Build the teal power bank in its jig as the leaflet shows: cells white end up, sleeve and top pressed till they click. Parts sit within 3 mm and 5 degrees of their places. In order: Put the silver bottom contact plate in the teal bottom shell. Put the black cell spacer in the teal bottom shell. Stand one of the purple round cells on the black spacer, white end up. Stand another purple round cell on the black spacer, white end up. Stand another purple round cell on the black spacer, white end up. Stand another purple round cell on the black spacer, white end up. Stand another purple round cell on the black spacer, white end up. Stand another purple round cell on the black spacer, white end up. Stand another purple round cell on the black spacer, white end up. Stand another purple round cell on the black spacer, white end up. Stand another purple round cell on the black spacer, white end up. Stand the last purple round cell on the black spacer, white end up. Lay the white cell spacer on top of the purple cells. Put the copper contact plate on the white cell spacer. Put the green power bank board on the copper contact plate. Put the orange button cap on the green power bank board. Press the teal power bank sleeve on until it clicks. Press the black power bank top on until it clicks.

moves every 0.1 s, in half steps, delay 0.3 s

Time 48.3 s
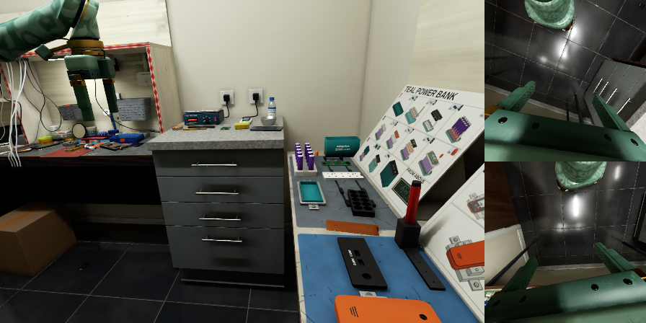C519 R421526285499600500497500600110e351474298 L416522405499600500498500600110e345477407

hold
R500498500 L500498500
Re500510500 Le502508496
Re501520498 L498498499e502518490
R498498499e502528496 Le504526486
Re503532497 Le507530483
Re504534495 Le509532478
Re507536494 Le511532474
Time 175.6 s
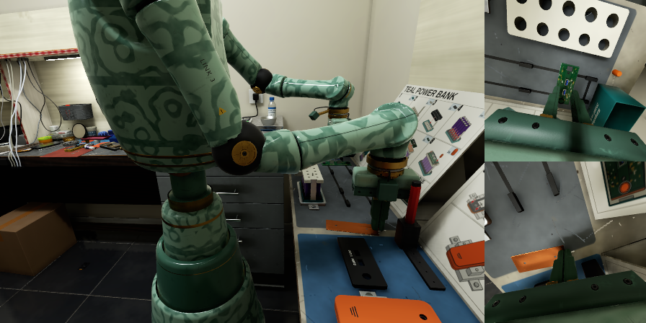C519 R569585369500600500596500471000e498531355 L581576470500600500516500599022e519511508

R500456500
R500430500
R498414504500496500500
R491418522500480500500
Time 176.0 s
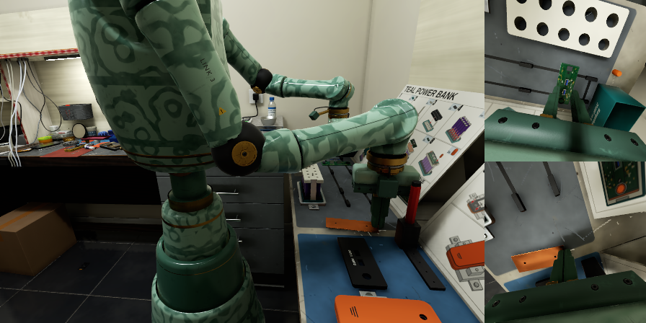C519 R568582369500600500596500471000e498531354 L581576470500600500516500599022e519511508

R482434542499462502500
R477462560499450502500
R473488569501444503500
R472498573501440503500
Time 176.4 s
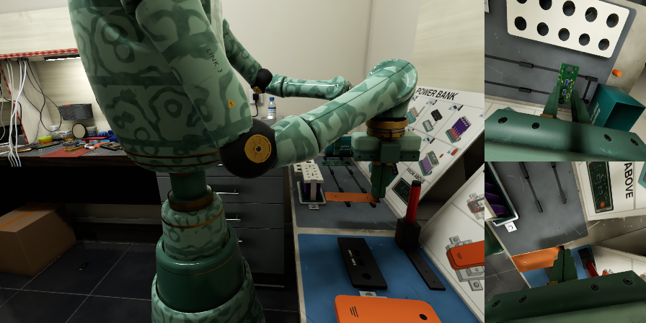C519 R567565373501600500598499482000e502529346 L581576470500600500516500599022e519510508

R472498573500440500500
R472498571500440500500
R471500570500440500500
R472498571500440500500
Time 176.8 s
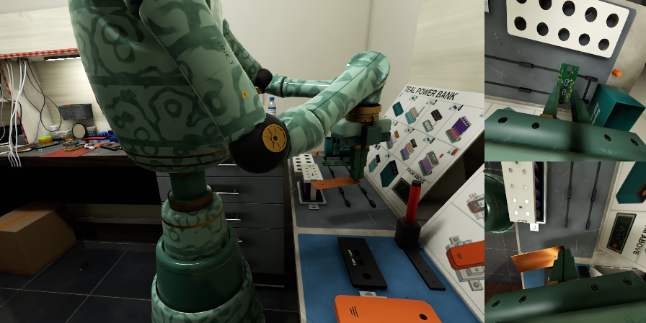C519 R562562388500600499597500525000e506527346 L581576470500600500516500599022e519511508

R472498571502442501500
R472498571501442503500
R471500570499442502500
R473498569500442500500
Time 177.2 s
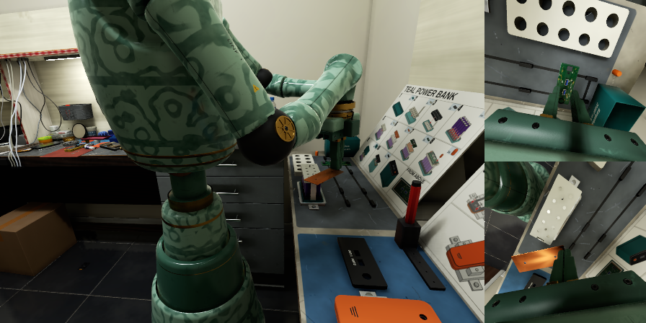C519 R556562401501600499579500561000e509525350 L581576470500600500516500599022e519511508

R474498567500444500500
R478498558500450500500
R481500546502460501500
R487502531503474499500
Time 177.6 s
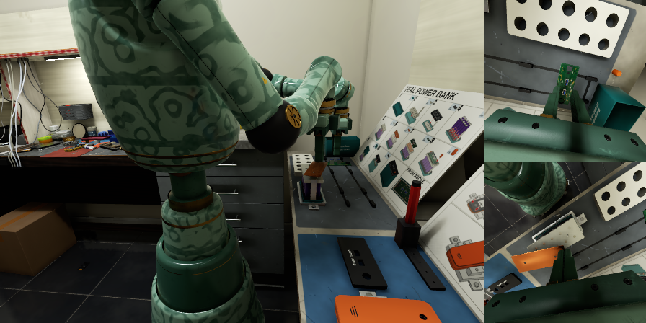C519 R550562419500600499540501592000e513523358 L581576470500600500516500599022e519511508

R493506517500486500500
R495508507500494500500
R499504502
R500502500
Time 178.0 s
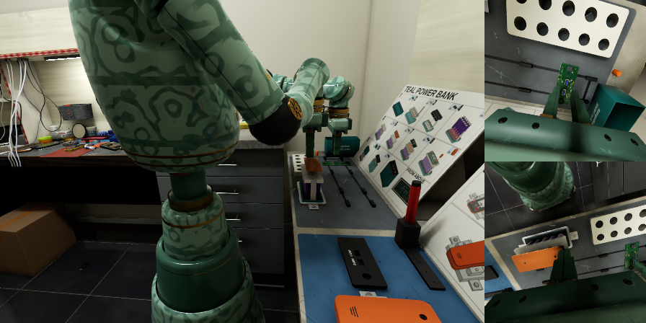C519 R546563428501600500515500599000e514521364 L581576470500600500516500599022e519511508

hold
hold
hold
hold
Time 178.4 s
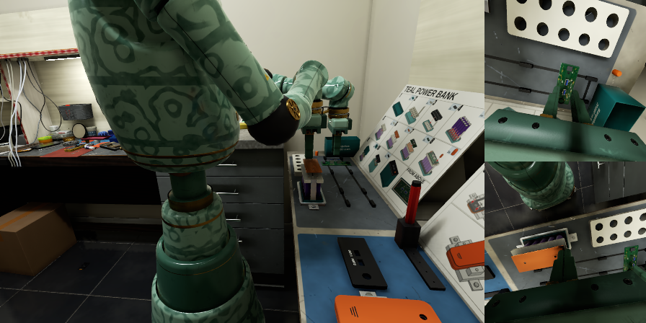C519 R546564428501600500513500599000e514522365 L581576470500600500516500599022e519511508

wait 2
R498500499
R497504497499500502500
R497508497
R497508497499500502500
R497508497
R499510497
R498510499
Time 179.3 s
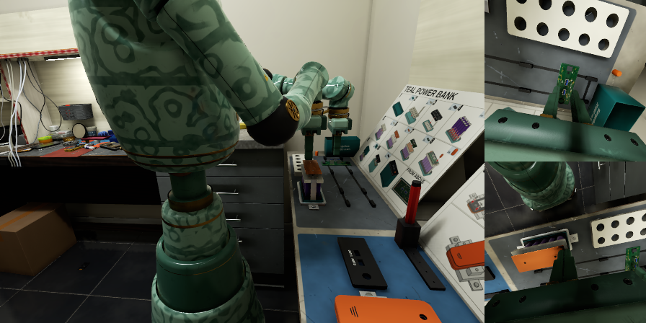C519 R546565428500600500513500599000e513522365 L581576470500600500516500599022e519511508

R498508499
R500506500
hold
hold
